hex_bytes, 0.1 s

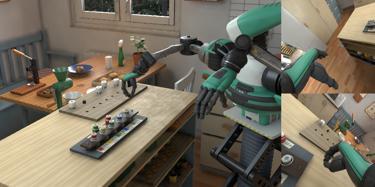R -69 644 1575, 1 100 1, -87 0 48, 10, tips 16 35 124, 24 60 125, 7 61 125, -10 42 56, -22 42 51. L 215 450 962, 0 100 0, 86 0 52, 96, tips 15 12 123, 21 -106 124, 4 -106 125, -13 -107 122, -28 -104 102. Base. Camera 747, -1 38 93, 100 2 0

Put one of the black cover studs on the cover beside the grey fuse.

8D877A8227EE7E8738FFF800800800800800800800800800800800800800800800800800800800800800000800800800800800800800800800800800800800800800800800800
